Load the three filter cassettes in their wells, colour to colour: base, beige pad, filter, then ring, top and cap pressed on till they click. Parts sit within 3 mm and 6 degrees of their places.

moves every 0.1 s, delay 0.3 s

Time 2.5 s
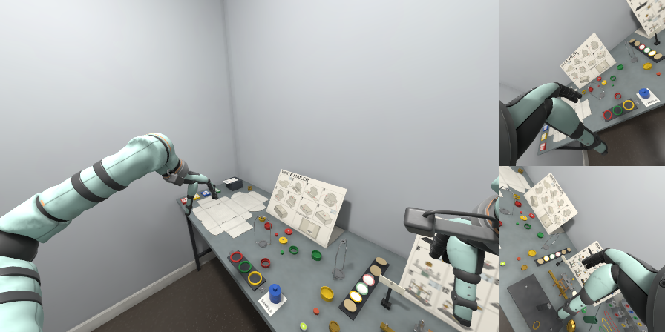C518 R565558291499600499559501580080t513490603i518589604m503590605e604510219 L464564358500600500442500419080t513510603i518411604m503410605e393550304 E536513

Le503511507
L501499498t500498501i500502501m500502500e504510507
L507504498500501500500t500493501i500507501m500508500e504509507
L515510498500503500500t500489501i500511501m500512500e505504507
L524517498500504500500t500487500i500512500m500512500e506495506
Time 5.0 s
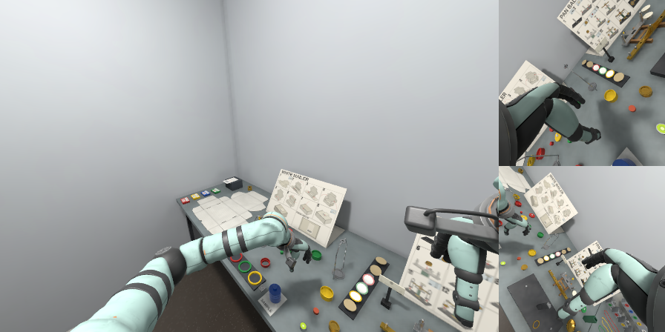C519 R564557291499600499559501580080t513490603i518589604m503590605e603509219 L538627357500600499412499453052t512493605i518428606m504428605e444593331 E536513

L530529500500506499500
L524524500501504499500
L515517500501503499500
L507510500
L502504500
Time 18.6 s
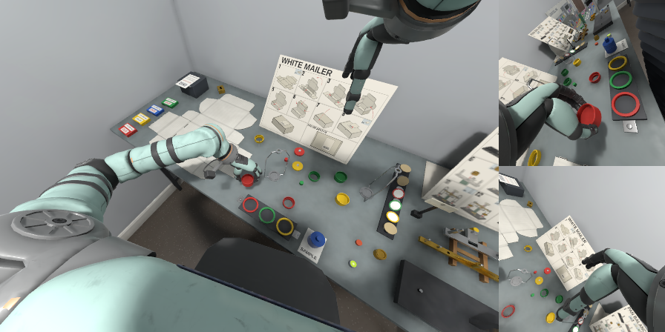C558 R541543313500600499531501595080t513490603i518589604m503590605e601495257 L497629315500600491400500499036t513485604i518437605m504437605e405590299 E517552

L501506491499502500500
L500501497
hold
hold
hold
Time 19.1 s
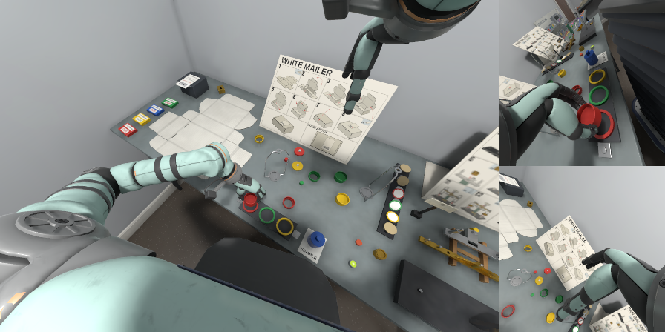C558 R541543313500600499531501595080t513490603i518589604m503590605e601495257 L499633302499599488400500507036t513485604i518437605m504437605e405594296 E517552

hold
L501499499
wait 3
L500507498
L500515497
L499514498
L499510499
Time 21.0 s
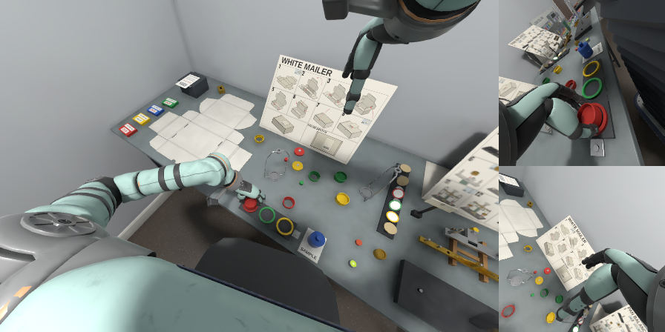C558 R541543313500600499531501595080t513490603i518589604m503590605e601495257 L499642302500600496400500507036t514485604i518437605m504437605e405598292 E517552

hold
hold
Lt500493499i500504499m500503499
Lt500499500i500500501m500500501
Lt500501500i500499500m500499500
Lt500501500i500498500m500498500
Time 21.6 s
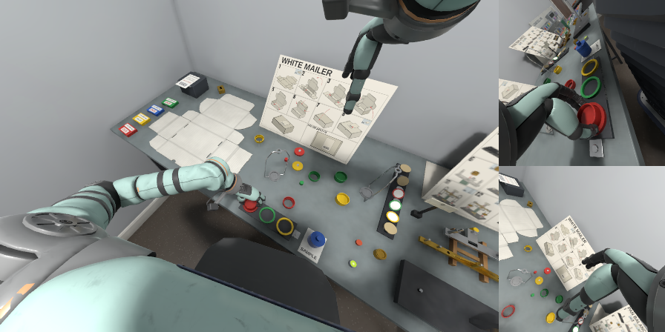C558 R541543313500600499531501595080t513490603i518589604m503590605e601495257 L499643302501600500400501507036t514486604i518437605m504437605e405600290 E517552

Lt500502500i500498500m500497500
Lt500502500i500497500m500497500
Lt500504500i500496500m500496500
Lt500502500
Lt499501500
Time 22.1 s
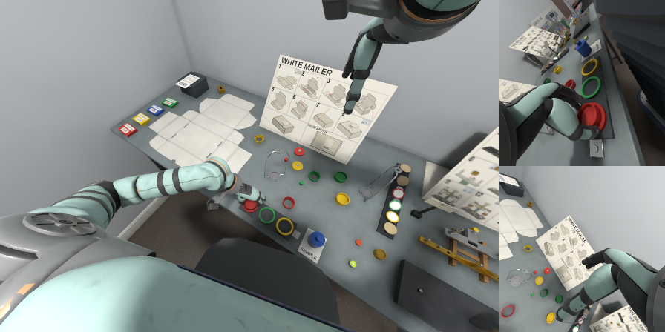C558 R541543313500600499531501595080t513490603i518589604m503590605e601495257 L499643302501600500400501507041t514489604i518435606m504435606e405600290 E517552

hold
L501493499t499503500i499497500m500496500
L502484499e502498505
L512478499500499501500t500502500
L528477500500498500500
L541481501500497500500
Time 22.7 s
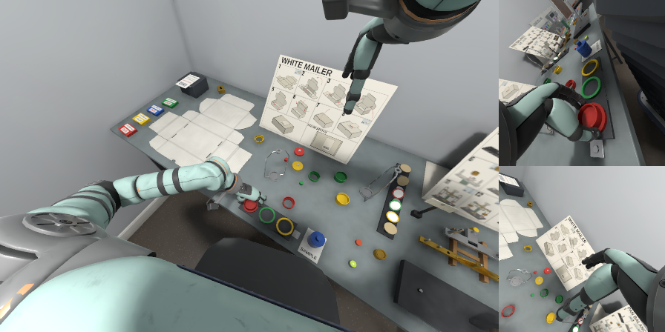C558 R541543313500600499531501595080t513490603i518589604m503590605e601495257 L499642302501600500400501507048t513491604i518431606m503431606e405599290 E517552

L549486502500497500500
L553491501500498500500
L554494501500498500500e555507511
L554495501500497499500e555506506
L554497501501497499500e553502504
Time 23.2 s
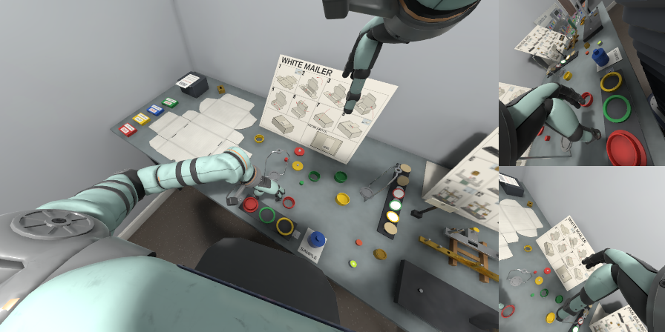C558 R541543313500600499531501595080t513490603i518589604m503590605e601495257 L515632302500600500400500503052t513493604i517429606m503428606e421601300 E517552

L554499502501497499500e553499501
L554499502501497499500
L553500502501497499500
L553501502500497499500
L550503502500497499500
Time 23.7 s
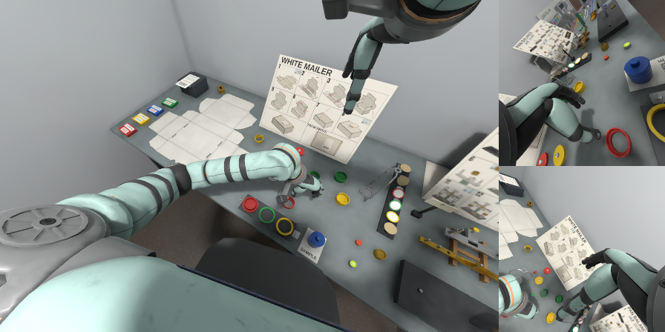C558 R541543313500600499531501595080t513490603i518589604m503590605e601495257 L545631304500600500400500499053t513493604i517428606m503428606e451602304 E517552

L545504501501498499500
L535506501501498499500e533483495
L523508501e521483501
L512507501e511489502
hold
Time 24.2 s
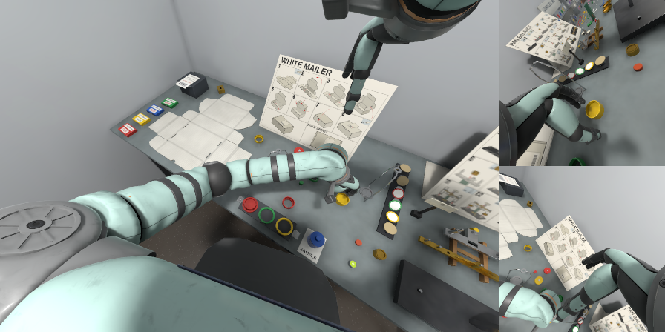C558 R541543313500600499531501595080t513490603i518589604m503590605e601495257 L573632305499600499400499494053t513493604i517428606m503428606e478596300 E517552

hold
hold
hold
hold
hold
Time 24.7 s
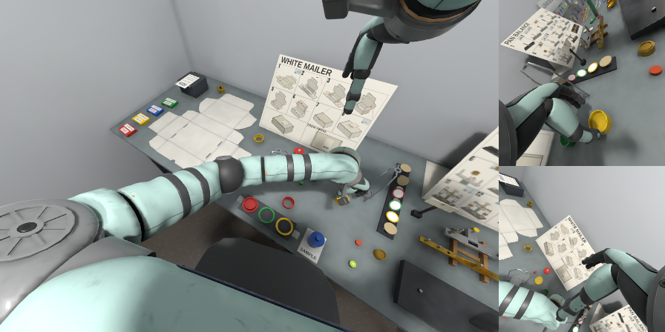C558 R541543313499600499531501595080t513490603i518589604m503590605e601495257 L580635305500600500400500493053t513493604i517428606m503428606e484591301 E517552

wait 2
L497508500e499498502
L497517500e499497503
L498517500e500498502
L498513499e501499500
L498508499e501498500
L499504499e502496501
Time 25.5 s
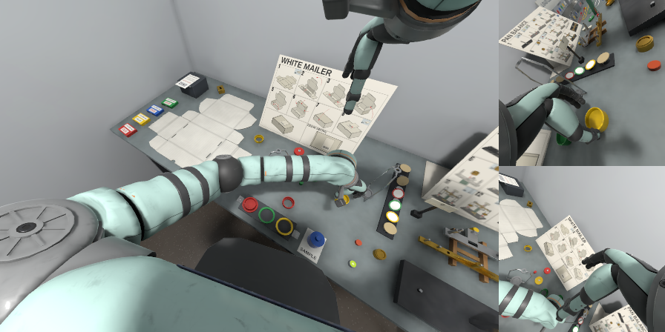C558 R541543313499600499531501595080t513490603i518589604m503590605e601495257 L580640306500600500400500493053t513493604i517428606m503428606e484591301 E517552

L499502499e502498501
hold
hold
Lt500497500i500502500m500503500
Lt500494500i500504500m500505500
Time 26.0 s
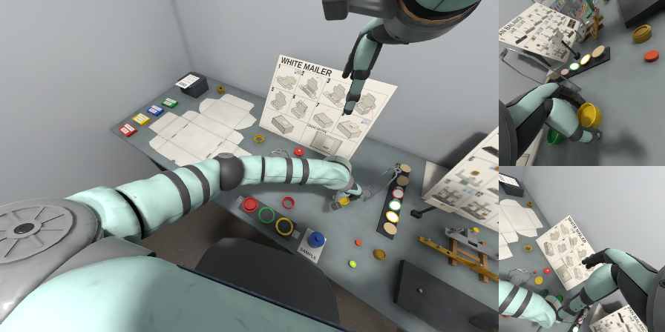C558 R541543313499600499531501595080t513490603i518589604m503590605e601495257 L580645306500600500400500493053t513493604i517428606m503428606e484590302 E517552

hold
L499498499t500495500i500504500m500505500
Lt500496500i500505500m500506500
Lt500496500i500505500m500506500
Lt500496500i500505500m500506500
Lt500498500i500502500m500501500
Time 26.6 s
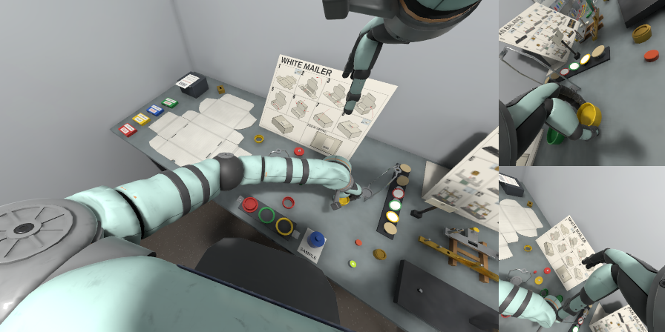C558 R541543313499600499531501595080t513490603i518589604m503590605e601495257 L580645306500600500400500493043t513488604i517432606m504433606e484590302 E517552

Lt500492499i500504499m500502499
Lt500486497i500507498m500503498
Lt501485497i500508498m500504498
Lt501485497i500509498m500506498
Li500510499
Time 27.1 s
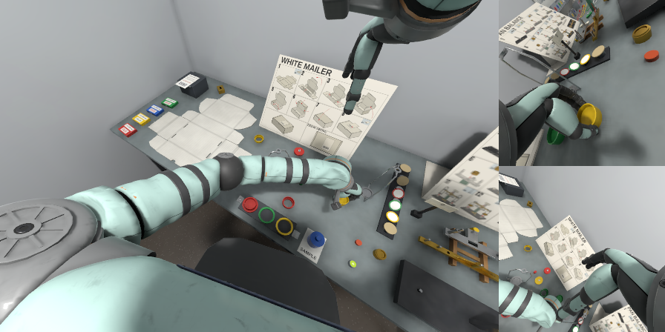C558 R541543313499600499531501595080t513490603i518589604m503590605e601495257 L580645306500600500400500493038t513487605i517436605m503437606e484590302 E517552

hold
hold
L498489499
L496479498
L489473495499500500500
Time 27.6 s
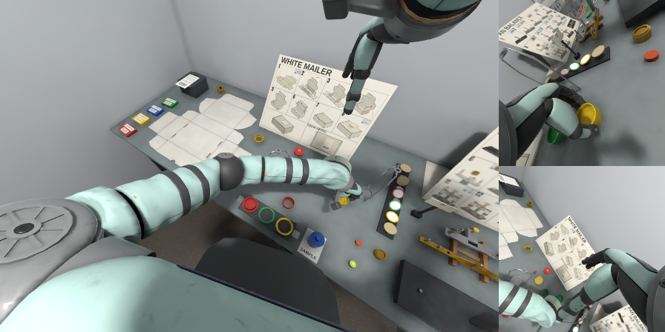C558 R541543313499600499531501595080t513490603i518589604m503590605e601495257 L580645306500600500400500493036t513485604i518436605m503437605e484590302 E517552

L479470492498500500500
L468474487497500500500
L460481483497500500500
L457488482497500500500
L455493481497500500500
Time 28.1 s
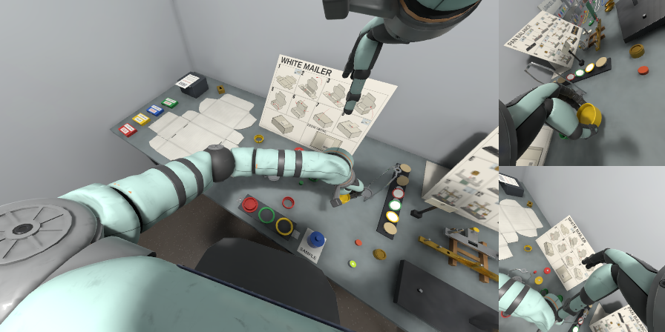C558 R541543313499600499531501595080t513490603i518589604m503590605e601495257 L573633303500600498400500493036t513485604i518436606m503437605e478588307 E517552

L455497481497500500500
L455499481497500501500
L455501480497500501500
L456503481497500500500
L460505483497500500500
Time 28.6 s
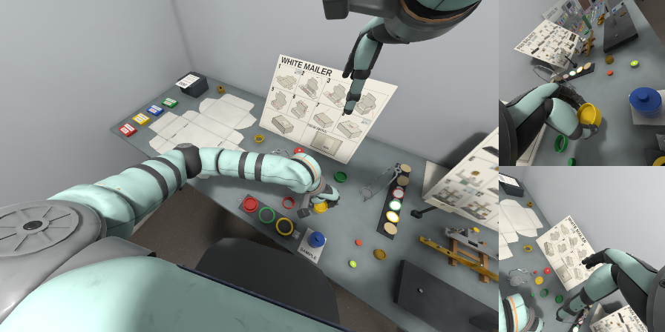C558 R541543313499600499531501595080t513490603i518589604m503590605e601495257 L550628293502600494400501492036t513485604i518436606m503437605e457592312 E517552

L465507485497500501500
L475509489
L486509493
L494505496499500500500
hold
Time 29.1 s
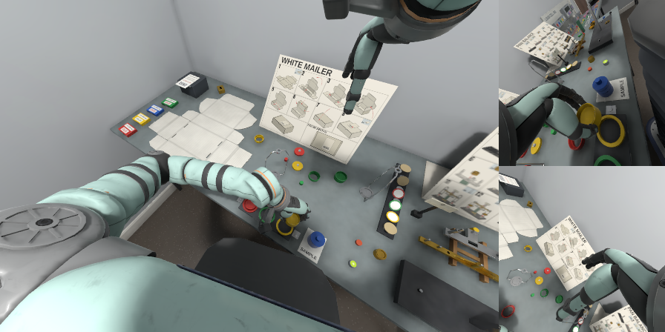C558 R541543313499600499531501595080t513490603i518589604m503590605e601495257 L529631284502599489400501492036t513485604i518436606m503437605e437596310 E517552

L500499499500501501500
hold
L500499499500500500500
hold
L499500499
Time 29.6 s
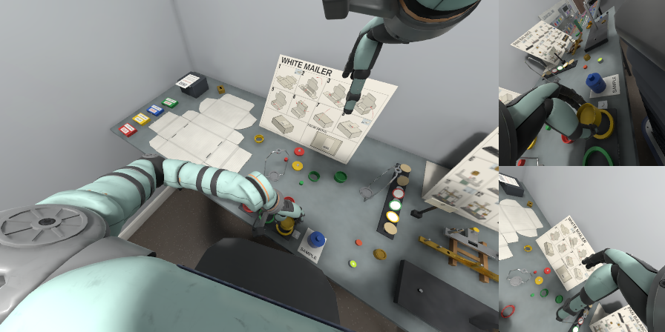C558 R541543313500600499531501595080t513490603i518589604m503590605e601495257 L527634283501599488400500492036t513485604i518436606m503437605e433597308 E517552

L499507498
L499515497
L499514497
L499510498
L500506500
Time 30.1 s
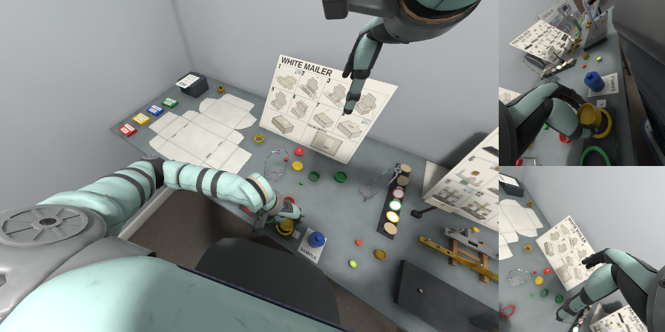C558 R541543313500600499531501595080t513490603i518589604m503590605e601495257 L527636283501599488400500492036t513485604i518436606m503437605e432598307 E517552

L500503500t502486498i499510498m501506499
L500500501
L499500502502500500500
L499501500505500500500
L500502497507500501500
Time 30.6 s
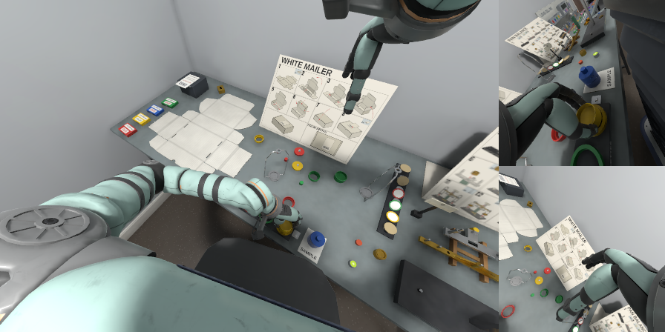C558 R541543313500600499531501595080t513490603i518589604m503590605e601495257 L526641283501599488400500492036t513485604i518437605m504437605e432600305 E517552

L500502497507500501500
L500501497506500500500
L500500498
hold
L500499499501500500500
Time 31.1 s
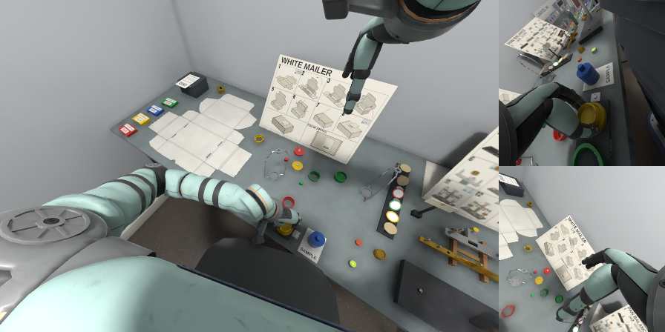C558 R541543313500600499531501595080t513490603i518589604m503590605e601495257 L526642283500600498400500492036t514486605i518437605m504437605e432602303 E517552

hold
hold
hold
Lt499485497m500504499
hold
L500500498
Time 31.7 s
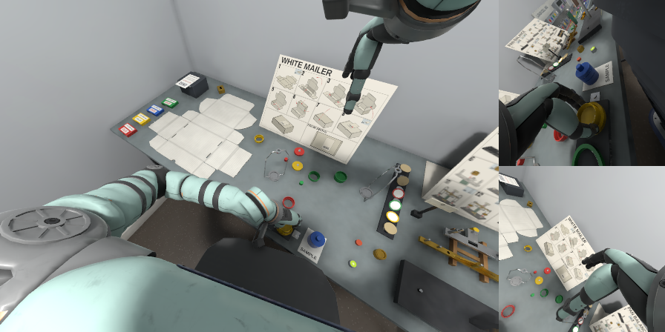C558 R541543313500600499531501595080t513490603i518589604m503590605e601495257 L527643283500600500400500492036t514486605i518437605m504437605e433603302 E517552

hold
hold
Lt501489498i500507499m500504499
Lt500496500i500502500m500501500
Lt500501500i500499500m500499500
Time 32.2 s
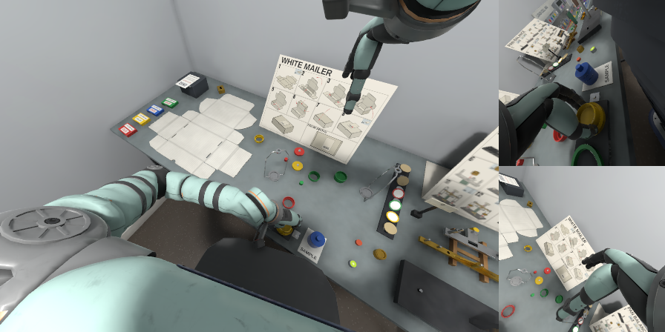C558 R541543313500600499531501595080t513490603i518589604m503590605e601495257 L527643282500600500400500492036t512486604i518437605m504437605e433603302 E517552

Lt500501500i500499500m500499500
Lt500502500i500498500m500498500
Lt500502500i500498500m500497500
Lt500504500i500496500m500495500
Lt500503500m500495500
Lm500495500
Lm500498500
L500497500t500502500i500497500m500498500
L500489500500499500500t500503500i500497500m500498500
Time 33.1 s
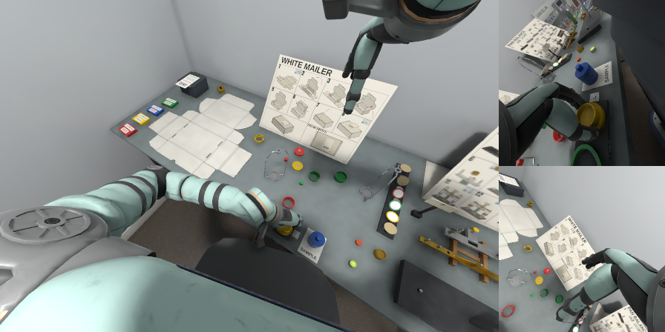C558 R541543313500600499531501595080t513490603i518589604m503590605e601495257 L527643282500600500400500492046t512490604i518432606m504432605e433603302 E517552

L503481502500498500500
L513477509500496500500
L524478517500494500500
L532483524500493500500
L537488528500492500500
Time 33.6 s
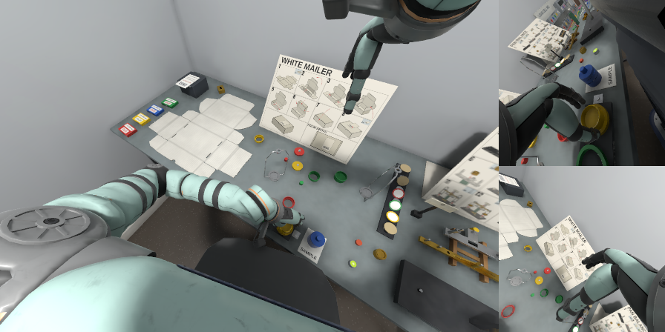C558 R541543313500600499531501595080t513490603i518589604m503590605e601495257 L527639283500600500400500491052t512493605i518429606m504428605e434602304 E517552

L538491529500492500500
L538494529501492500500
L539496529501492499500
L539498530501492499500
L539499530501491499500
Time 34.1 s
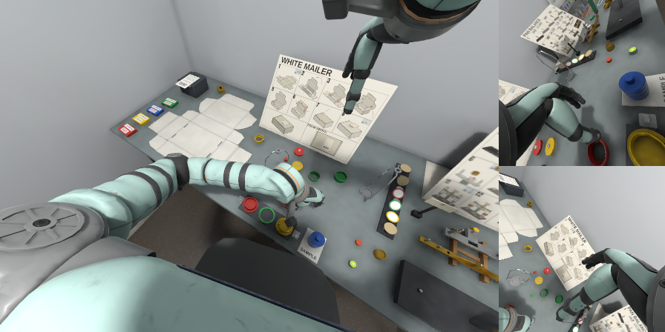C558 R541543313500600499531501595080t513490603i518589604m503590605e601495257 L544631296499600499403499478053t512494604i518428606m504428605e451597309 E517552

L539499530501491499500
L539501530501492499500
L538502529501492499500
L534504526501493499500e539479491
L529505522501494499500e536474492
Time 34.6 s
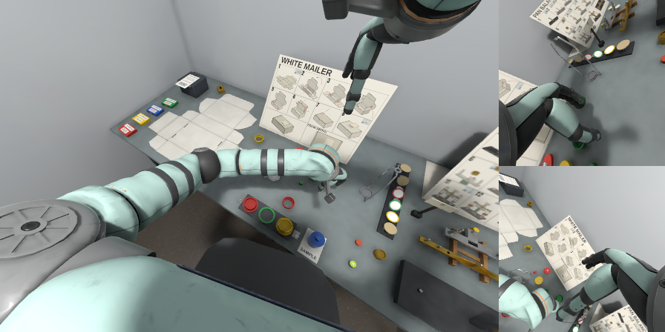C558 R541543313500600499531501595080t513490603i518589604m503590605e601495257 L566631313499600499407499462053t512494604i518428606m504428605e471591308 E517552

L520507516501495499500e529478492
L511507511502496499500e520485493
L504504506
hold
hold
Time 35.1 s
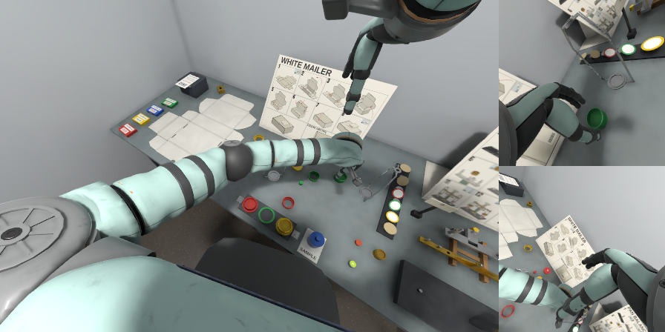C558 R541543313499600499531501595080t513490603i518589604m503590605e600495257 L584634326499600499413499452053t512494604i518428606m504428605e491580303 E517552

hold
hold
hold
hold
L499497500
hold
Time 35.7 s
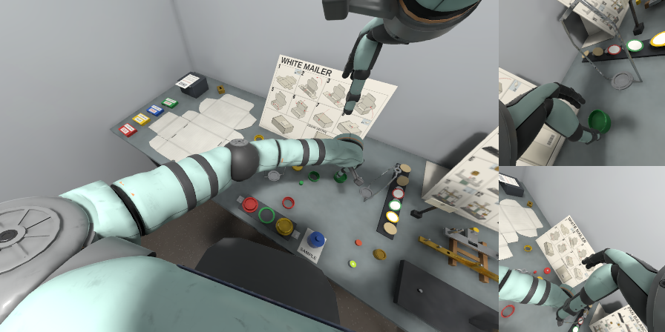C558 R541543313499600499531501595080t513490603i518589604m503590605e601495257 L585636328500600500413500450053t512494604i518428606m504428605e493578302 E517552

L498498499
hold
hold
L498508499e503499498
L498517499e505500496
L498516499e506501494
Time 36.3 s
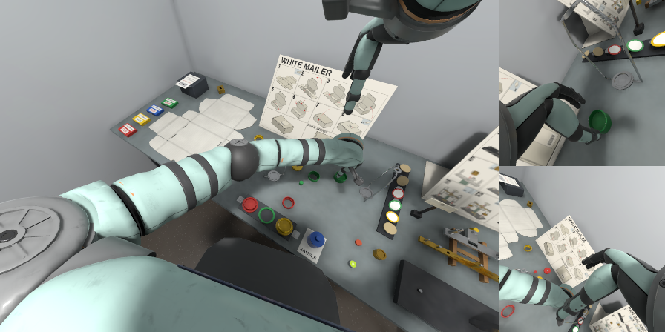C558 R541543313499600499531501595080t513490603i518589604m503590605e601495257 L585636328500600500413500450053t512494604i518428606m504428605e493578302 E517552

L498512499e506501494
L498508499e505500495
L498505499e504499496
hold
hold
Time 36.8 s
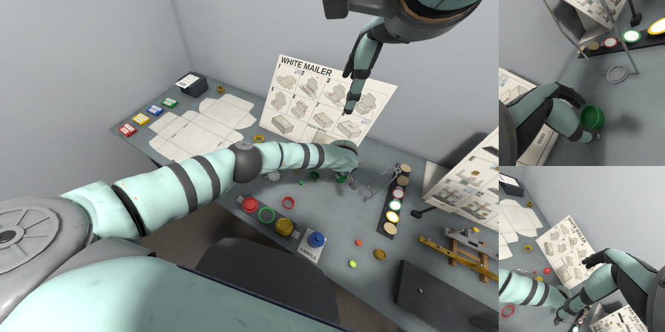C558 R541543313499600499531501595080t513490603i518589604m503590605e601495257 L585643328500600500413500450053t512494604i518428606m504428605e495578300 E517552

hold
Lt500495500i500504500m500505500
hold
Lt500495500i500504500m500505500
Lt500495500i500505500m500505500
Li500505500m500505500
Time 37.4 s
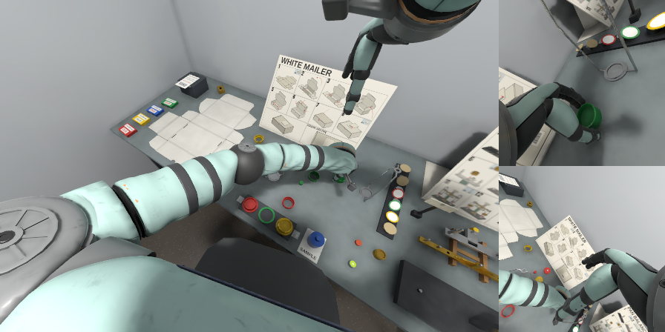C558 R541543313499600499531501595080t513490603i518589604m503590605e601495257 L585645328500600500413500450052t512493605i518429606m504429605e496578300 E517552

Lt500496500i500505500m500505500
Lt500501500i500506500m500505500
Lt500498500i500502500m500501500
Lt501492499i500504499m500501499
Lt501485498i500506499m500502499
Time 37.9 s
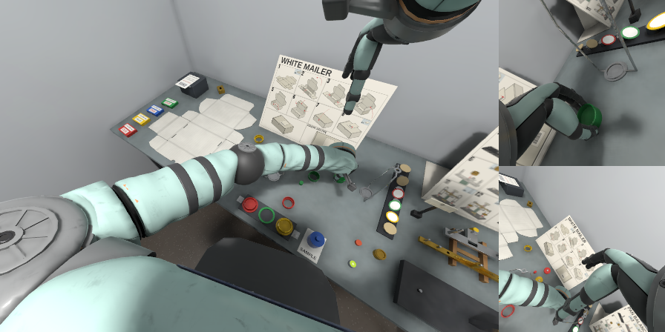C558 R541543313499600499531501595080t513490603i518589604m503590605e601495257 L585645328500600500413500450039t512487605i518436606m504436605e496578300 E517552

Lt501484497i500507498m500503499
Li499510498m500505499
Lm500506499
hold
Lt501486498
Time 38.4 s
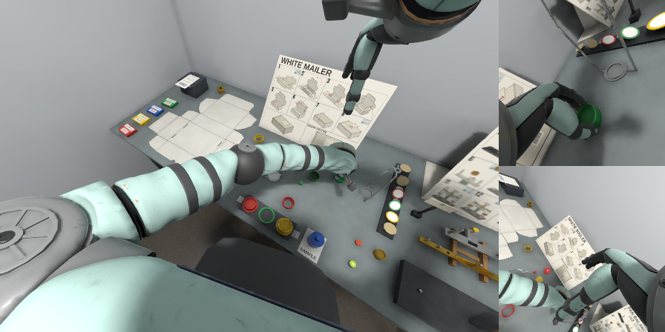C558 R541543313499600499531501595080t513490603i518589604m503590605e601495257 L585645328500600500413500450036t512486604i518437606m504437605e496578300 E517552

L498493499
L497483498499502500500e493490513
L489474495499504500500e482485525
L477470489499507500500e468486533
L466472484498509499500e458489534
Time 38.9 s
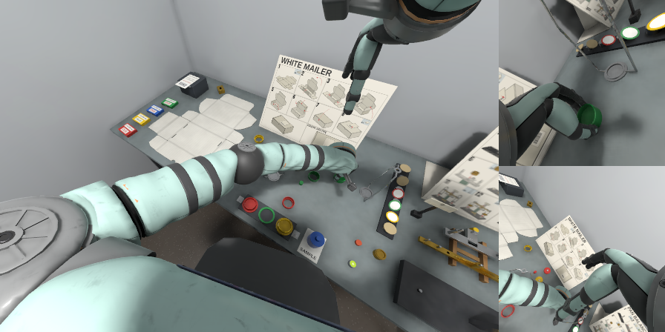C558 R541543313499600499531501595080t513490603i518589604m503590605e601495257 L585644328500600500413500450036t512486604i517437605m503438605e495578300 E517552

L456479479497510499500e451498529
L451485476497511500500e449502522
L450490475497511500500
L450495475497511500500
L450498475497511500500
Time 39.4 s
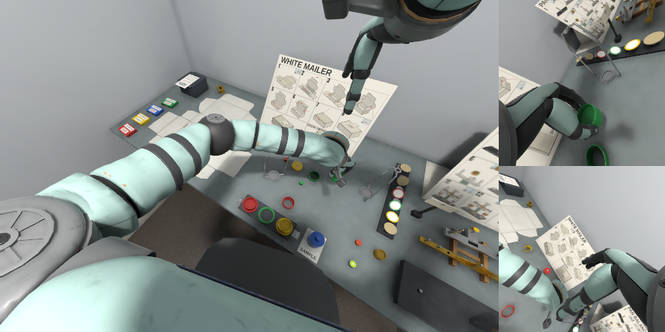C558 R541543313499600499531501595080t513490603i518589604m503590605e601495257 L571631321501600498408500462036t512486604i517437605m503438605e476572316 E517552

L450499475497511501500
L449499475497511501500
L449500475497512500500
L450502475497512500500
L453504476497510500500
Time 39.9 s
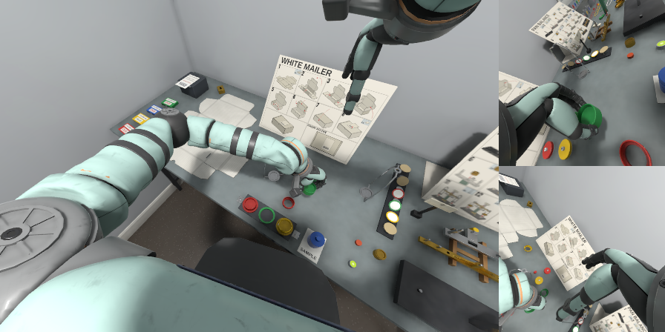C558 R541543313499600499531501595080t513490603i518589604m503590605e601495257 L545628308501600494402500481036t512486604i517437605m503438605e450573323 E517552

L458505479497509500500
L467507483498508501500
L478509488499506501500
L488507493499504500500
L495503496
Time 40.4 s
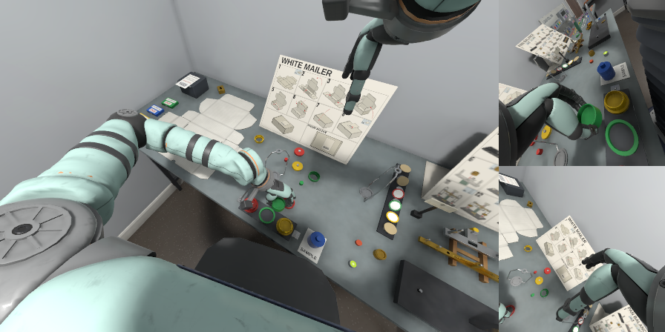C558 R541543313499600499531501595080t513490603i518589604m503590605e601495257 L519630296501599490400501501036t512486604i517437605m503438605e427571321 E517552

hold
L500499499500500501500
hold
hold
hold
